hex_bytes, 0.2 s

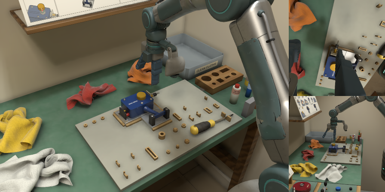R 41 573 853, 0 100 0, 57 0 -82, 89. Base. Camera 695, 0 60 80, 100 0 0

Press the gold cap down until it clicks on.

7EA8FC6C7800800800000800800800
